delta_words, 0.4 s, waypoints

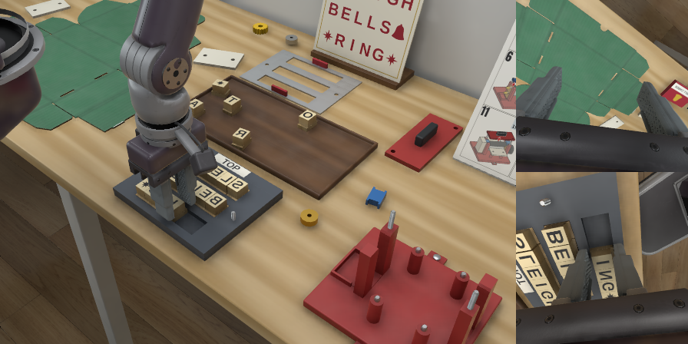R -121 558 572, -1 100 1, -67 0 -75, 30. L -503 344 932, 0 100 0, -95 0 30, 94. Base. Camera 1396, -1 66 75, 100 1 0

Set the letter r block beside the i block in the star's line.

R right 23 up 23 away 40 ccw 2 L right 0 tipaway 0 B500500500
